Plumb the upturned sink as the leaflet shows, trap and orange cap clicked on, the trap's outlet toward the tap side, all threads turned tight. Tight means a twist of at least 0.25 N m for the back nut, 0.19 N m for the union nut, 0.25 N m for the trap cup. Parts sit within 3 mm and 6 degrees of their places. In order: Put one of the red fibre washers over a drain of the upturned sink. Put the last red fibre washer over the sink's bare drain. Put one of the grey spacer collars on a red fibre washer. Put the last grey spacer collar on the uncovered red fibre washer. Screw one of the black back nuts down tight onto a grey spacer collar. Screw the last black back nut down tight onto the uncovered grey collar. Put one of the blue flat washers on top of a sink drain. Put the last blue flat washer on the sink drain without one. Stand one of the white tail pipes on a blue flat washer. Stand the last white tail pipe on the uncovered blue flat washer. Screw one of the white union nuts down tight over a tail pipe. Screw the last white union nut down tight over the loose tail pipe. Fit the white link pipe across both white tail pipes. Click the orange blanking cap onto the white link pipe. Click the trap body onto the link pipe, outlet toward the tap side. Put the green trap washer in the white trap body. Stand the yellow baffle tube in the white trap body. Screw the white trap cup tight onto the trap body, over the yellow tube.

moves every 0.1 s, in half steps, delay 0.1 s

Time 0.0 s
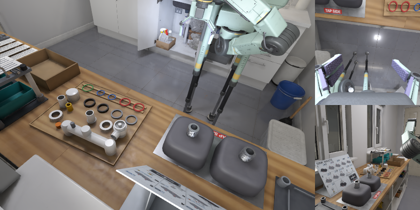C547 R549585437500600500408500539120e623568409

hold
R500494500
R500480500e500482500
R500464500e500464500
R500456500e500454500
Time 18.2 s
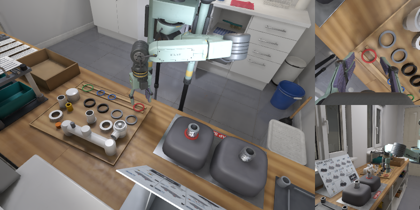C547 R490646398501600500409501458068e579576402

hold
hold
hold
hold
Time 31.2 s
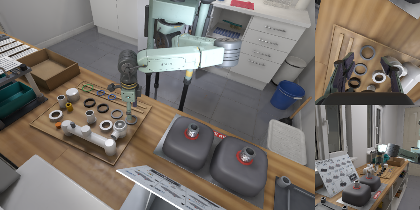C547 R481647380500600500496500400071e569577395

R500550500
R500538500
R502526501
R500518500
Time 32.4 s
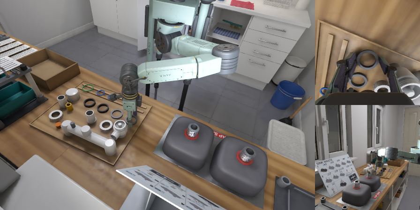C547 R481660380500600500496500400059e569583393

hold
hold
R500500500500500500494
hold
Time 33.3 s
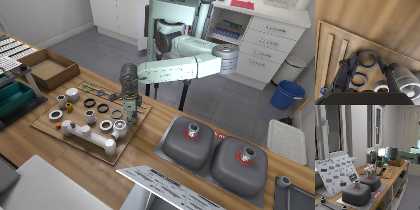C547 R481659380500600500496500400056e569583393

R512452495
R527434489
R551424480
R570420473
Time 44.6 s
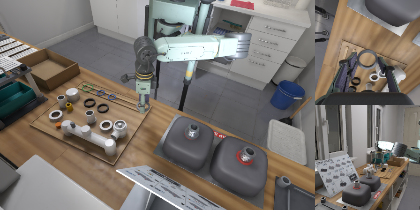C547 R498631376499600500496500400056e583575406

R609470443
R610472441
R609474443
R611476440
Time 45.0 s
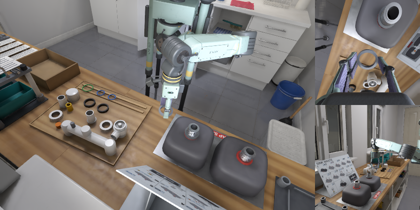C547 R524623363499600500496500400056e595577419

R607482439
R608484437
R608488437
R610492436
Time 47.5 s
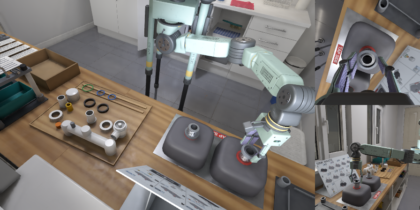C547 R591630325500600500496500400056e594584414

hold
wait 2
R500510500
R500522500
R500532500
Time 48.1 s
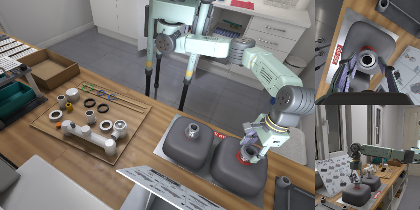C547 R591632325500600500496500400056e594585414

R500534500
R500528500
R500520500
R500514500
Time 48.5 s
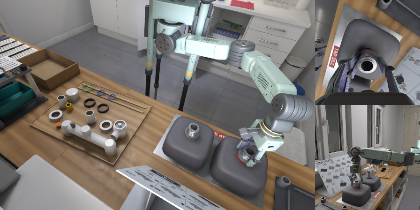C547 R591638325500600500496500400056e595588415

R500510500
R500506500
hold
hold
R500502500500500500512
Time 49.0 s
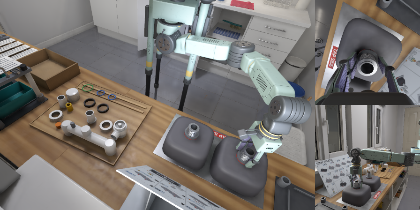C547 R591639325500600500496500400056e595589415

hold
hold
hold
hold
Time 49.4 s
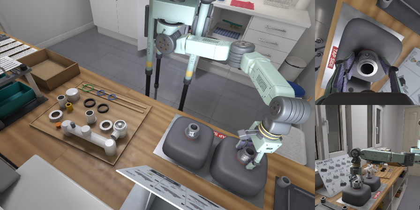C547 R591640325500600500496500400068e595589415

hold
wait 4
R500486500
R500470500
R500450500
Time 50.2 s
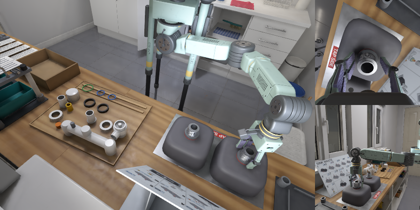C547 R591638325500600500496500400068e595589415

R497436503500498500500
R482424509500488500500
R462420517500478500500
R430436533500470500500
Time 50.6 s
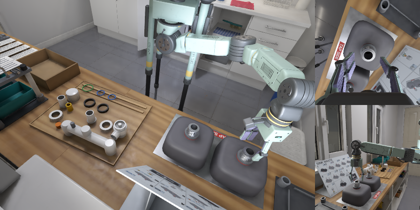C547 R589624326500600499502499400068e593582415

R402452548500466500500
R387474556502464501500
R384492556502462501500
R384508556502462501500
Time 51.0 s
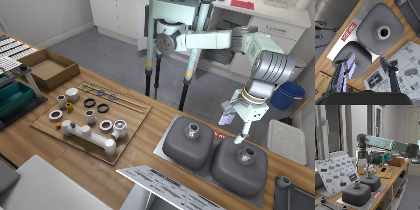C547 R565615338501600499530499405068e595574421

R380516558502462501500
R381522557502462501500
R384528556500464503500
R384532556500464503500e487496484
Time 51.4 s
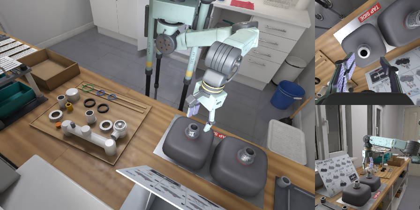C547 R543618348501600499552499415068e594571422

R384534556502462504500e485514469
R384536554502464504500e477512462
R381536557502464501500e472522450
R385534555500464500500e463516445
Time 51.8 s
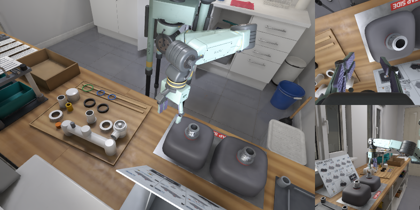C547 R515626362501600500575499434068e589572414

R382534555500462503500e453506444
R384534556500462503500e442514438
R385530555502462501500e432510437
R381532557502462501500e420498440
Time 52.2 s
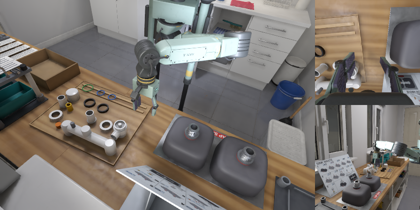C547 R494633372500600499589499454068e581573405

R384530556502462501500e412514436
R384530556499464502500e406518438
R382530555499462502500e395504448
R382530555500462503500
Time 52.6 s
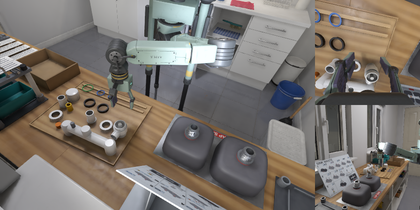C547 R469639384501600499598499480068e562575391

R384528556500462503500
R385526555500464503500e380506472
R388526552502464501500e381532473
R399524548500466500500e391530483
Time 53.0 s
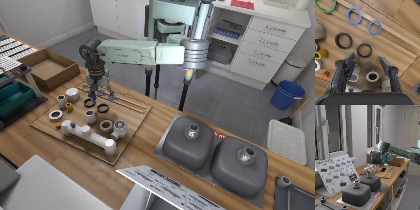C547 R444645396500600500600500507068e536574383

R414522540499472502500
R436514529499480502500
R462508517500488503500
R484502507500494503500
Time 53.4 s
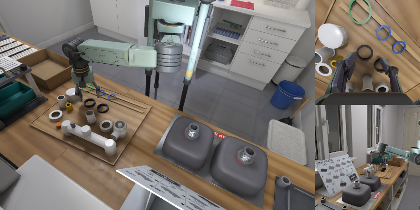C547 R428649404501600500597499525068e515578382

hold
hold
hold
hold
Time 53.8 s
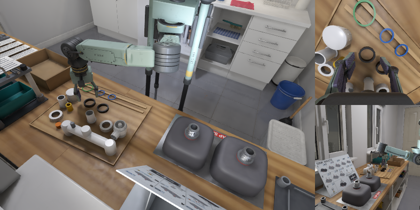C547 R426649405500600500596500527068e513578382

R498510499500476500500
R497522497500456500500
R497534497500468500500
R498538499
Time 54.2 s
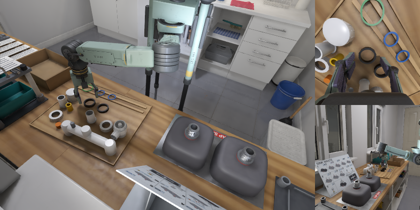C547 R426654404500600500589500546068e512579382

R500536500
R500524500500500500476
hold
R500504500
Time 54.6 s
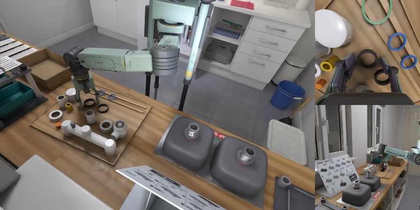C547 R426659404500600500588500547064e512581381

R500500500
hold
hold
hold
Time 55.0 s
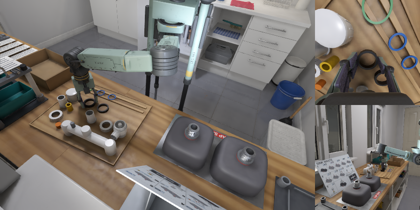C547 R426659404500600500588500547054e512581381

hold
hold
hold
hold
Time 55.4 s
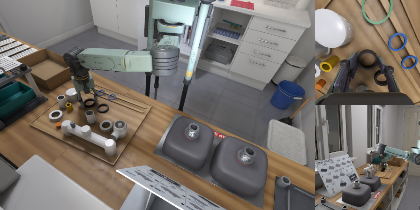C547 R426659404500600500588500547054e512581381

hold
R500488500500498500500
R501472498500494500500
R511448493500484500500
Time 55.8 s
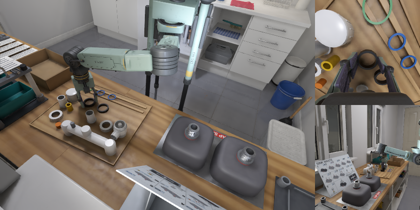C547 R426657404500600500588500548054e512581381

R526430488500474500500
R552422476500466500500e564462507
R579422462500462500500e591490501
R597434454501460498500e611500502
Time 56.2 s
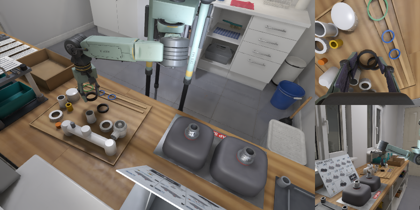C547 R434643400500600499577501564054e520573383

R605444450501458498500e612488516
R606452449501458498500e612476529
R608456450501458498500e608480537
R612460448501458498500e606484542
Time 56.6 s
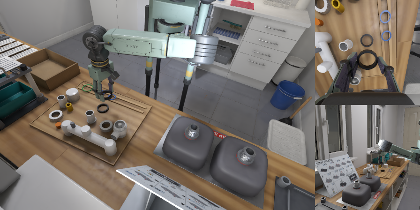C547 R456631390499600500554501584054e543571386

R611466450501460498500e600490546
R612470448501458498500e595490552
R613472447500458497500e587494555
R613476447498458499500
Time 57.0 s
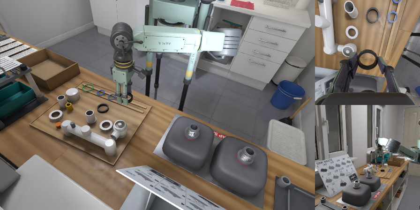C547 R479623379499600500525500597054e566569396

R613478447500458500500
R613482447501460498500
R613488447500460497500
R616494446500458497500e551506551
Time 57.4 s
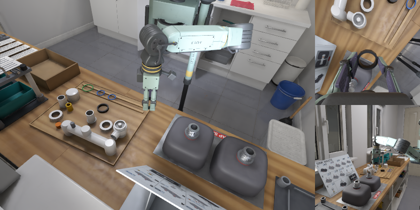C547 R504619368500600500495500600054e582568409

R614500450500460500500e543510545
R614508450500460500500e539512541
R612514451498460499500e533512536
R600522456498464499500e525514526
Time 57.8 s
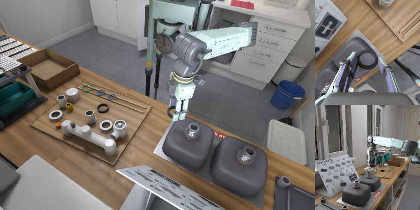C547 R529619357499600500465499594054e591570419

R579524465498470499500e517514517
R556522474500478497500
R531516485498488499500
R514510493498494499500
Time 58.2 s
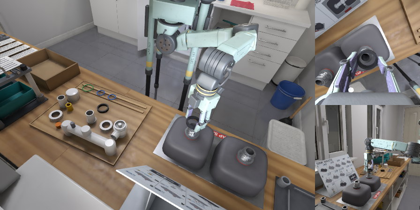C547 R544624350500600500447500585054e596573423

hold
hold
hold
hold
R497508500
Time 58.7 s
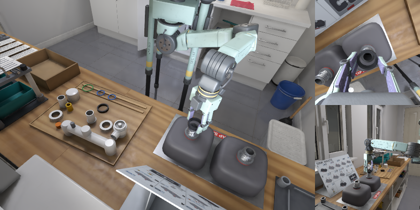C547 R545625350500600500446500584054e596573424

R497516500
R500520500
R500518500
R500518500
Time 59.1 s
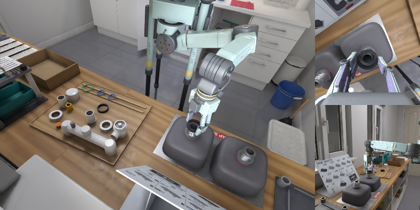C547 R545628350500600500446500584054e597574424

R500518500
R500520500
R500522500
R500520500
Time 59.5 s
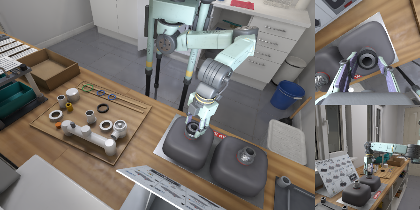C547 R545632350500600500446500584054e597576423

R500514500
R500508500
hold
hold
R500502500500548500500
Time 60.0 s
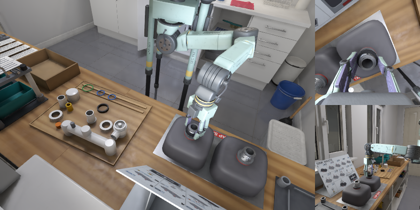C547 R545634350500600500446500584054e598577423

R500502500500598500500
R500502500500616500500
R500502500500622500500
R500502497500622500500e503534490
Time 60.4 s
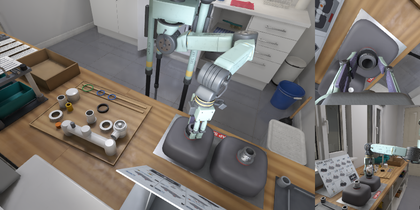C547 R545635350500600500509500600054e598582422

R500502497500620500500
R500502497500618500500
R500500497498618499500
R500500497498620499500
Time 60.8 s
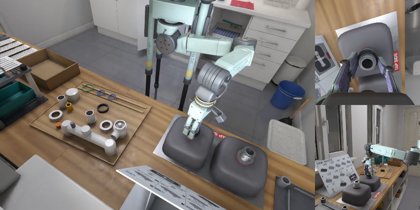C547 R545635350500600500582500557054e599588421

R500500497500620500500e498496499
R500500497500618500500
R498500499500620500500
R497500497500620500500e500502500
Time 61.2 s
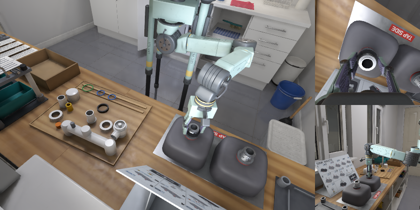C547 R545635350500600500599500484053e599588421

R497500497500622500500e499484504
R498500499499622502500
R498500499499620502500
R498500499500620500500e500506497
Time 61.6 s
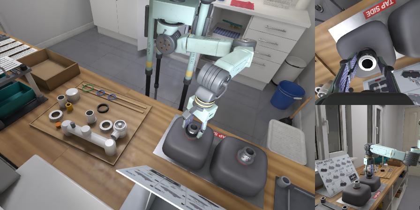C547 R545635350500600500541500409053e599589420

R497500497500622500500e499488502
R497500500499620502500
R497500500499618502500
R497500500500622500500e502502501
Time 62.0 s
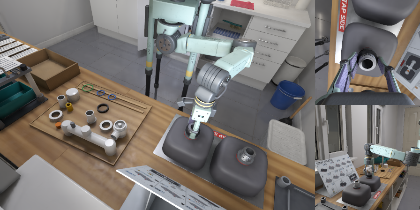C547 R545635350500600500456500410053e599589420

R497500500500620500500e499488502
R498500499500622500500
R498500499500622500500
R498500499500620500500
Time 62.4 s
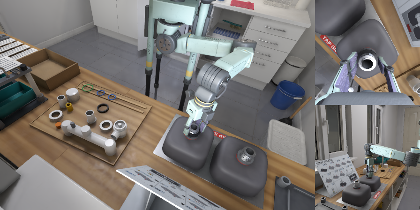C547 R545635350500600500403500476053e599590420

R500500500500612500500
R500500500500572500500
hold
hold
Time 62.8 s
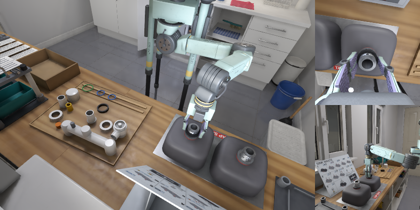C547 R545635350500600500407500538053e599592420

R498500499500500500500
R498500499500500500510
hold
hold
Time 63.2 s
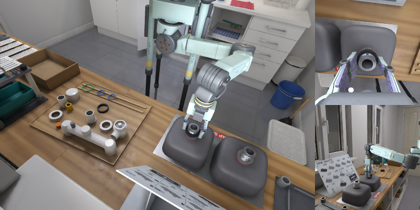C547 R545635350500600500408500539055e599592420

hold
R502498501500492500500
R500498500500456500500
R500500500500414500500
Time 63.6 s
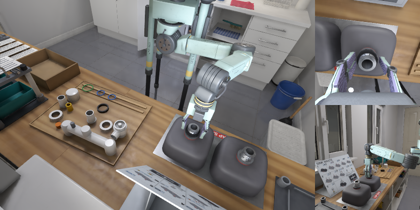C547 R545635350500600500406500534064e599592420

R500500500500394500500
R500500500500392500500
R500500500500392500500
R500500500499390502500
